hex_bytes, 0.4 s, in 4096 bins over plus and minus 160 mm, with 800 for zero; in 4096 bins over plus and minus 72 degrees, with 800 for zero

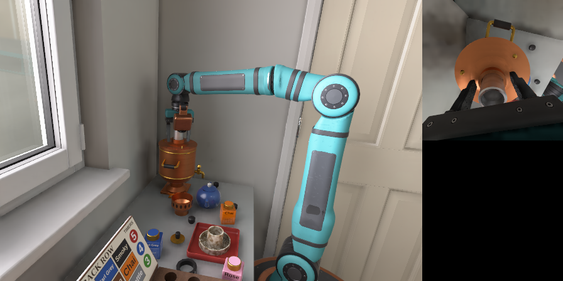R -111 317 997, 0 100 0, 96 0 27, 70. Camera 558, 2 30 95, 100 -8 0

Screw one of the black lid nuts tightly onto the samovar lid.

8037FB5E38008008005C6
